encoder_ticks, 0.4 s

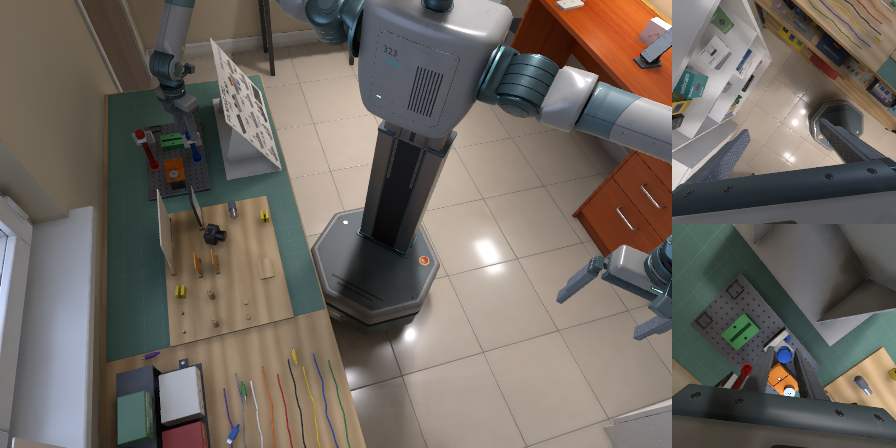R joints 57 104 -99 112 -99 49 -165, 264 -649 901, 0 0 -100, 7 100 0, 37. L joints 145 83 -129 113 102 -103 29, 433 532 1218, 0 0 -100, 0 -100 0, 128. Torso joints 834. Base. Camera 930 214 1928, -49 -23 -84, -48 87 5
2700,3230,923,3318,922,2607,166,37,3700,2997,582,3335,3204,881,2377,128,834,0,0,2048

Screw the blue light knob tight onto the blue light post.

2724,3227,899,3316,914,2610,297,21,3697,2999,580,3337,3200,885,2377,128,837,0,0,2048
